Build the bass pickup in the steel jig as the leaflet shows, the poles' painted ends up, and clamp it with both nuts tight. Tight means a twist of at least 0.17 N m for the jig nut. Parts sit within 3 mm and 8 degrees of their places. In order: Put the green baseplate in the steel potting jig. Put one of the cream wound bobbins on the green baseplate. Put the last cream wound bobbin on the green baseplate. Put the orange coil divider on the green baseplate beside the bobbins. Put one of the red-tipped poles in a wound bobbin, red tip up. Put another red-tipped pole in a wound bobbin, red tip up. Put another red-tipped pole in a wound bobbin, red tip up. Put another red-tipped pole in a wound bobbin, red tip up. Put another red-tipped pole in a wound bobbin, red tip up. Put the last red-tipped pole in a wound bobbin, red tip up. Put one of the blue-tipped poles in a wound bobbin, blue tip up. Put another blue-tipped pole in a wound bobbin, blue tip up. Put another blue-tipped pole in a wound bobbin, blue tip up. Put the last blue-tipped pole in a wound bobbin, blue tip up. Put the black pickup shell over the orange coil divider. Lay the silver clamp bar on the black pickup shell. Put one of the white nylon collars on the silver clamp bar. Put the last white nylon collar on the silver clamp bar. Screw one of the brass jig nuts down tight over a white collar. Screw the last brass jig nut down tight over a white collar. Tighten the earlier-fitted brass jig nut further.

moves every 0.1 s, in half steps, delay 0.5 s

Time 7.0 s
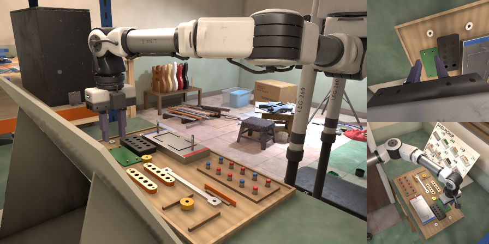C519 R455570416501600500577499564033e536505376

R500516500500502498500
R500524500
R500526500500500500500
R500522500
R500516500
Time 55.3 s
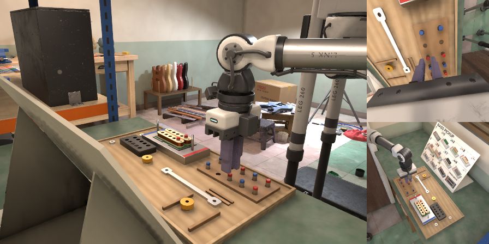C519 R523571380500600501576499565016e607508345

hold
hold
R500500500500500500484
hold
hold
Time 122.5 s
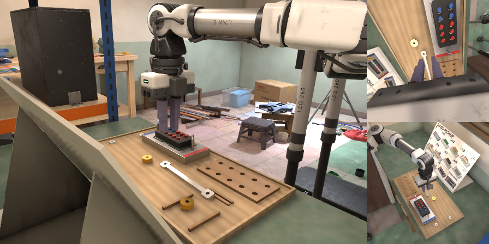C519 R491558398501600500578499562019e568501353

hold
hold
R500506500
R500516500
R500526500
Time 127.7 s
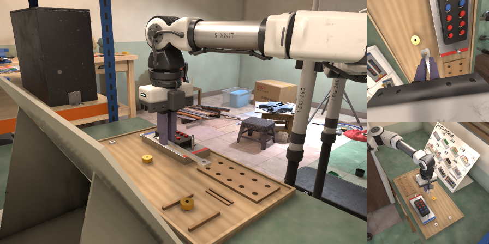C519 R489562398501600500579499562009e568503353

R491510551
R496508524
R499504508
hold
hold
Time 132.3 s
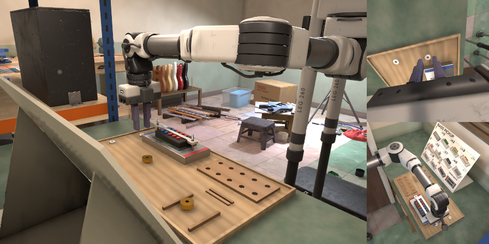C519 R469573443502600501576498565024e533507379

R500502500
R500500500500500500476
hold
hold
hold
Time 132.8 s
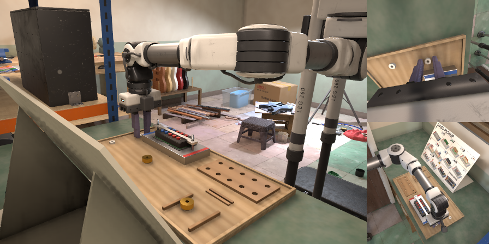C519 R469579443502600500576498565024e533510379

hold
hold
R500482500
R502460498
R512436492
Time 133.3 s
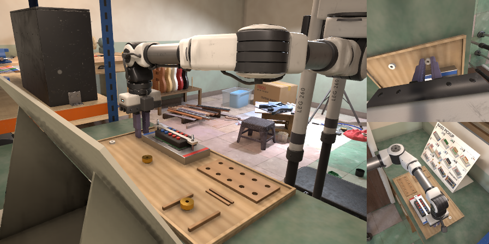C519 R469579443502600500576498565014e533510379

R524422482
R541430463e537470464
R556450445
R566476435500500500500
R573492430
R576500428
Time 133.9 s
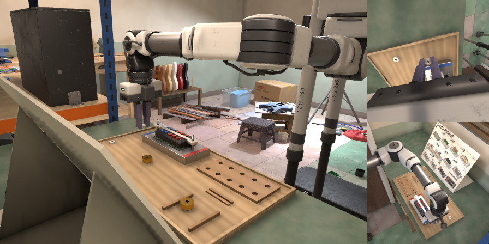C519 R470569442501600501576499565014e534506378

R576502428
R573504430
R568506435
R554508449
R535512465
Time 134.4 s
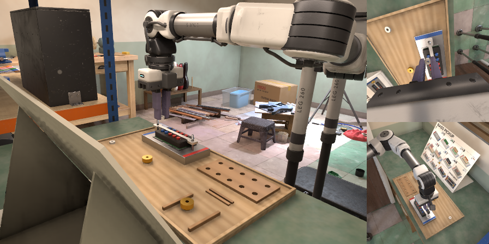C519 R486559426500600501576499565014e550501364

R517510483
R505504495
hold
hold
R500502500
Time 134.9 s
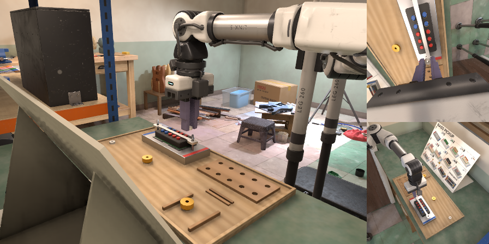C519 R503560410500600501576499565014e572501352

R500508500
R500516500
R500524500
R500524500
R500518500
R500510500
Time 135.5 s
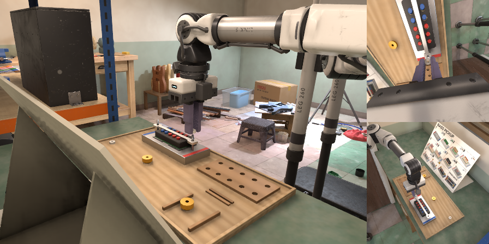C519 R504561409501600501576499565014e575502350

hold
hold
R500500500498500500515
R500500500498500500509
hold
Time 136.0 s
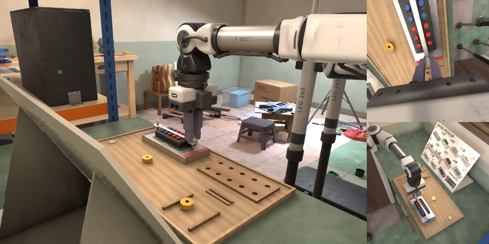C519 R504566409501600501576499565014e575504350

hold
hold
hold
hold
hold
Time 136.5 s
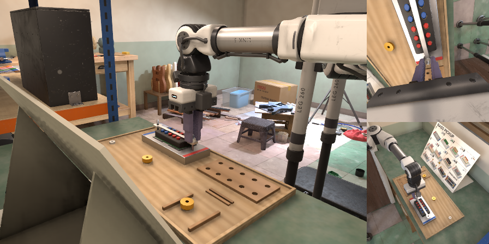C519 R504567409501600500576499565021e574504350

R496482501
R487464506
R454464518
R419478531
R398492539
R395498540
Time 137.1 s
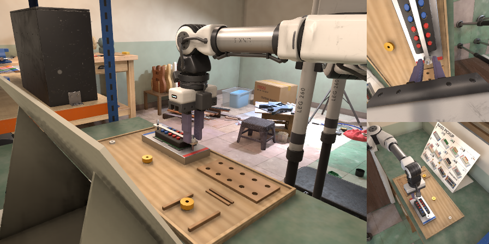C519 R504566409501600500576499565023e574504350

R396500539
R396500539
R393502540502500502500
R396504539
R403520534
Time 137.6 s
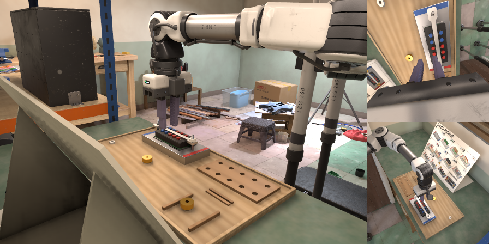C519 R486560415502600500576499565023e560501357

R418538530
R448550519
R474548508
R494532499
hold
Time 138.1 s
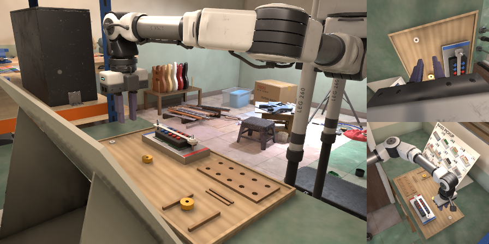C519 R459561426502600500576498565023e538503375

hold
hold
R498508500
R500516500
R500526500
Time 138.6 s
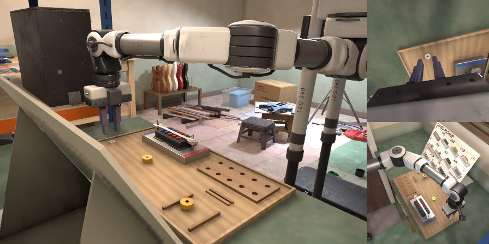C519 R450572429502600500576499565023e529509385

R500530500
R500526500
R500518500
R500510500
R500506500
hold
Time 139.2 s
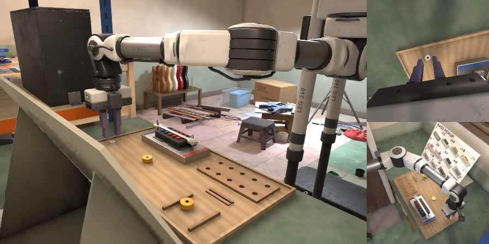C519 R450575429501600500576499565023e529510384

hold
R500500500500500500476
hold
hold
hold
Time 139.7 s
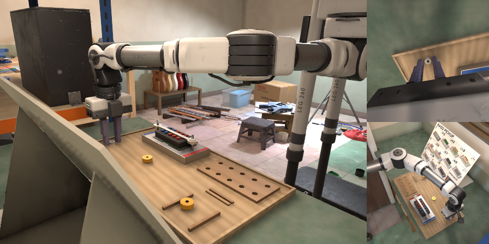C519 R450579429501600500576499565023e529512384

hold
hold
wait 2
R502480500
R506458501
R519432505
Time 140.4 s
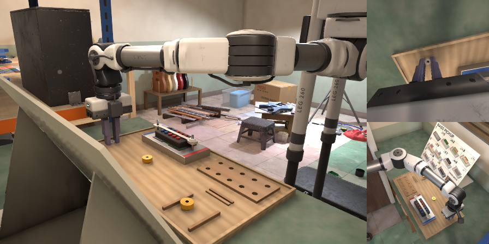C519 R450579429501600500576499565015e529512384

R537418511e518464481
R564430515
R588456521
R601480526
R599496526
R580508520
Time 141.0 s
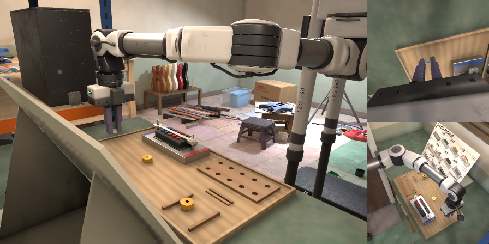C519 R453569430501600500576499565015e530508383

R552512513
R527510507
hold
hold
hold
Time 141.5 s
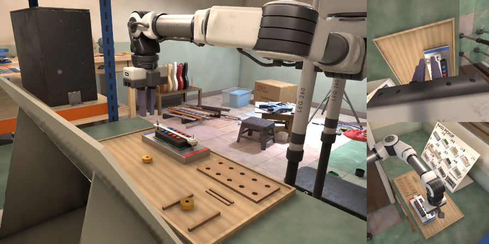C519 R476560436500600500576500565015e540502372

R500504502
R500508502
R500516500
R500524500
R500524500
R500520500
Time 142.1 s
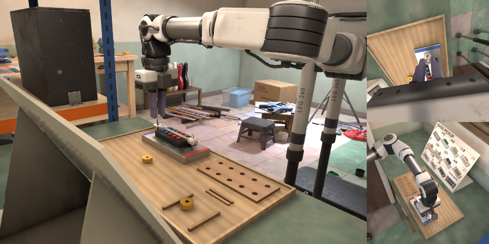C519 R481561437501600501576499565015e543502370

hold
R500504500
hold
hold
R500500500498500500515
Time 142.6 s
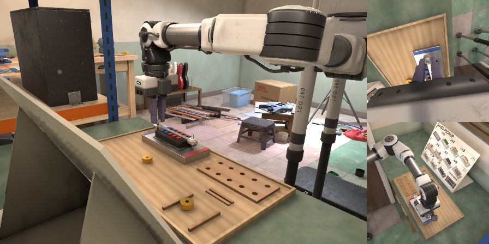C519 R481566437501600501576499565015e543504370

R500500500498500500509
hold
hold
hold
hold
hold
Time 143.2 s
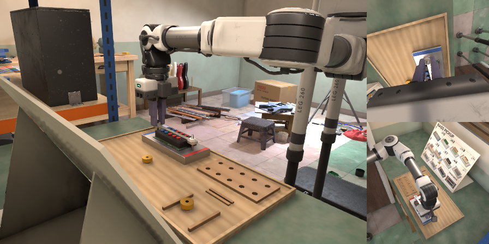C519 R481567437501600500576499565015e542504370

hold
R501480496500496500509
R500462490500486500500
R497464469500454500500
R495480448500422500500
R493492436500406500500
R493498434500402500500
R495500436500400500500
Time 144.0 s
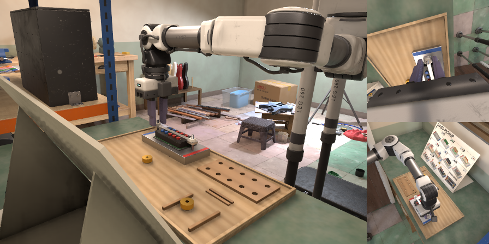C519 R481566437501600500576499565024e542503370

R495500436500402500500e530494479
R493500434500402500500
R493504434500402500500
R495520438500406500500
R495536446500418500500
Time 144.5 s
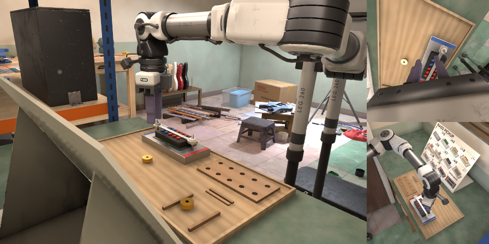C519 R479561424501600500518500598033e549498365

R496548465498448500500
R497546485498476500500
R498528498
hold
hold
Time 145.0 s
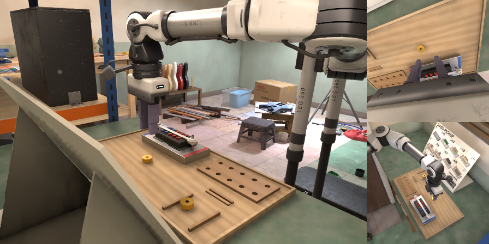C519 R478562407501600501434500575033e557496361

R500500500
R500502500500502500500
R500508500500514500500
R500516500500526500500
R500524500500522500500
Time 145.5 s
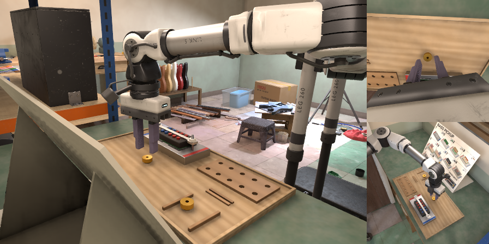C519 R477571402501600500418501557033e557499359

R500528500
R500524500
R500518500
R500510500
R500504500
hold
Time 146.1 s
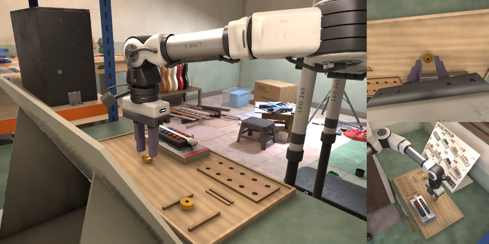C519 R477574402501600500426501567033e557501359

R500500500500500502467
hold
hold
hold
hold
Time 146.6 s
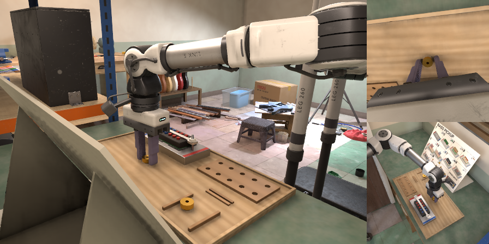C519 R478578402501600500426501568033e556503359

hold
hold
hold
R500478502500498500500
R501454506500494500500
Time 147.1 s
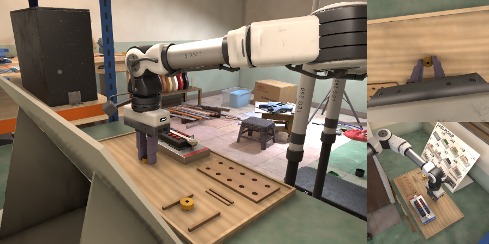C519 R478578402500600500426500568024e557503359

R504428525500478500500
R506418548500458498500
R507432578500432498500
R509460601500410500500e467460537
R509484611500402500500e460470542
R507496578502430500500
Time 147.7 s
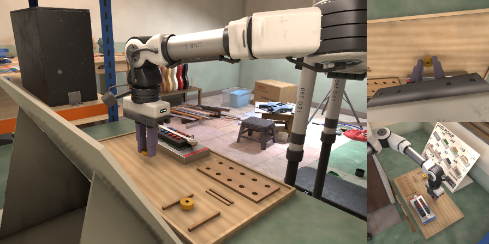C519 R478572403500600500424500565024e557501359

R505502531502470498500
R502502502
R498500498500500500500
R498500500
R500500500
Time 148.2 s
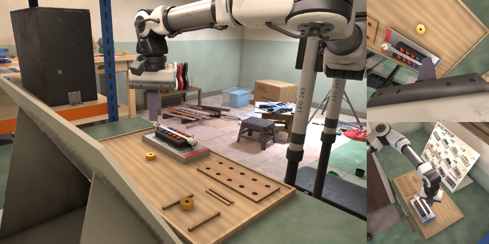C519 R479559426500600500400500500000e551489367

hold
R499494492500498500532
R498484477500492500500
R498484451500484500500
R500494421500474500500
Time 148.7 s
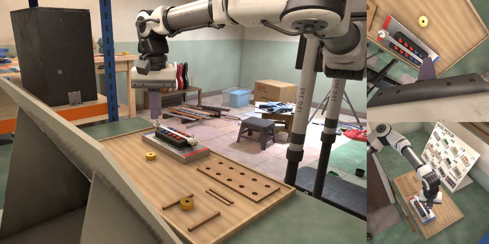C519 R480559428501600500400501494000e549488369

R498518410500470500500
R497552422500474500500
R496568451500484500500
R498562475
R499540492500498500500
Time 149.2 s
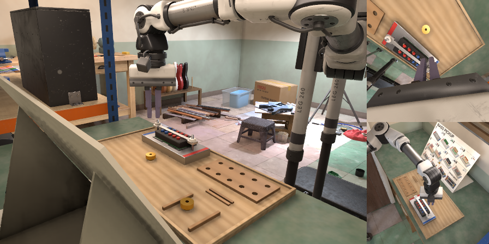C519 R479557420501600500401501485016e552487367

hold
hold
hold
R500508500500486500500
R500516500500472500500
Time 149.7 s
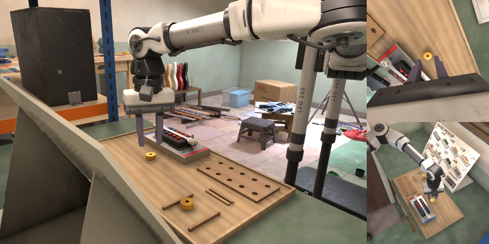C519 R479570406501600500405501470032e557492362

R500524500500478500500
R500528500
R500526500
R500518500
R500508500
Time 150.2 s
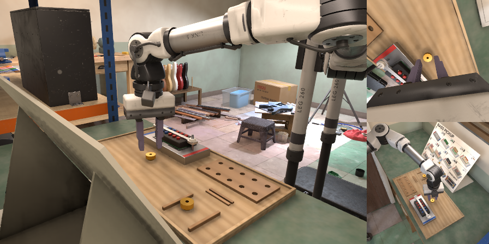C519 R479572406501600501407501463032e557493361

R500504500
R500502500500500500468
hold
hold
hold
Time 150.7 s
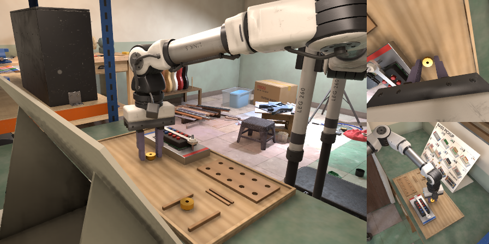C519 R479578406501600501410501457032e556496361

hold
hold
R502480502
R501458506
R503432519500502500500
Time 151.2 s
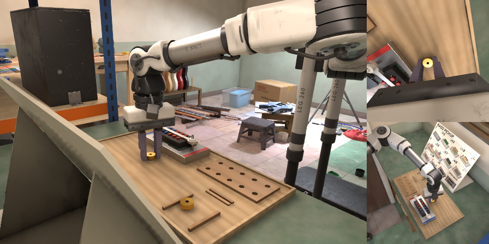C519 R479578406501600501410501457023e556496361

R504420537
R503430565500504500500
R504456590500506500500e468478533
R505482600500506498500e457492537
R505496600500506500500e455498539
R505506578500504500500
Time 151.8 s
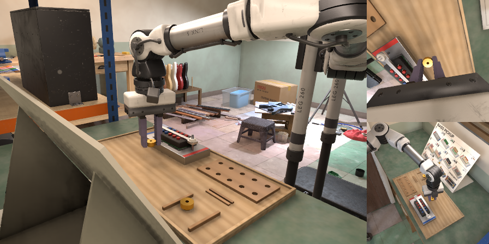C519 R479568408500600501409501458023e557492362

R503510551500502500500
R500508524
R501504508
hold
R500500500
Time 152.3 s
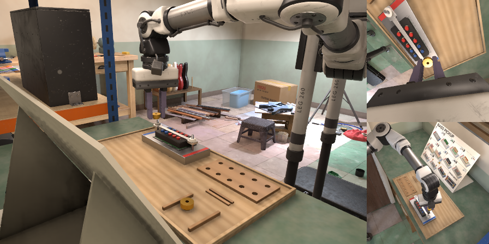C519 R480560432501600500407501462023e548486371

hold
R500502500
R500506500
R500510500
R500510500
R500510500
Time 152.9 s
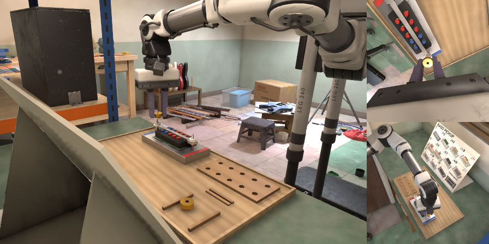C519 R481561437501600500407501463023e545487374

R500510500
hold
R500502500
hold
hold
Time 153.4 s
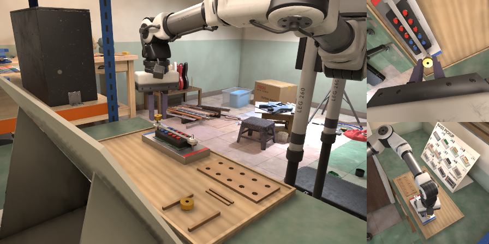C519 R481563437501600500407501463023e545487374

R500500500500540500500
R500500500500580500500
R500500500500602500500
R500500500500610500500
R500500500500616500500
R500500500500616500500
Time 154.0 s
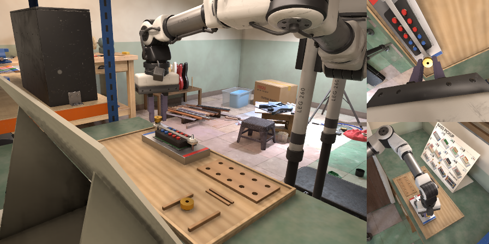C519 R481564437501600500406501465023e544488373

R500500500500616500500
R500500500500616500500
R500500500500616500500
R500500500500616500500
R500500500500616500500
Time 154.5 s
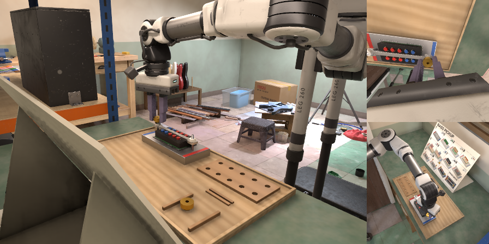C519 R481564437501600500419501559023e544494372

R500500500500616498500
R500500500500616498500
R500500500500616500500
R500500500502616500500
R500500500500616498500
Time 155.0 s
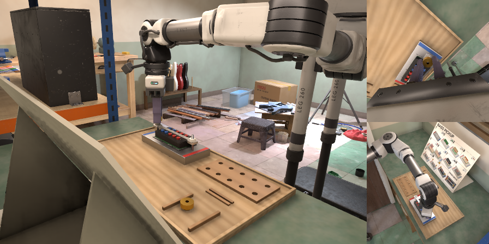C519 R481564437501600500512500599023e543499370

R500500500500616498500
R500500500502616498500
R500500500502616498500
R498498500500616498500
R498498500500616500500
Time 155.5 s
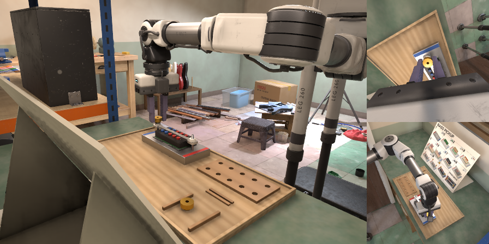C519 R481565437501600500593499537023e542503370

R498498500502616500500
R498498500500616500500
R498498500500616500500
R498498500502616500500
R498498500502614500500
